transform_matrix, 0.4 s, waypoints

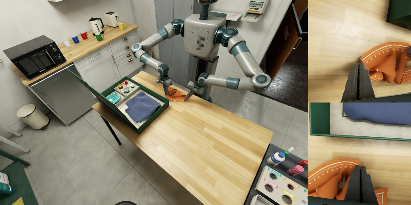R 516 -38 43, 1 9 -100, -10 -99 -9, 2. L 454 139 43, 14 -40 -91, 28 -86 43, 2. Base. Camera 1238 582 978, -45 -50 -74, -66 74 -11
right matrix: 0.995 -0.101 0.013 0.516 -0.102 -0.991 0.086 -0.038 0.005 -0.087 -0.996 0.043; gripper: 0.002
left matrix: 0.950 0.281 0.136 0.454 0.313 -0.860 -0.403 0.139 0.004 0.425 -0.905 0.043; gripper: 0.002
base: 0.000 0.000 0.000

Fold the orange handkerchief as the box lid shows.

right matrix: 1.000 -0.009 -0.006 0.513 -0.008 -0.987 0.163 -0.040 -0.007 -0.163 -0.987 0.067; gripper: 0.000
left matrix: 0.960 0.258 0.111 0.457 0.281 -0.878 -0.387 0.142 -0.002 0.403 -0.915 0.066; gripper: 0.000
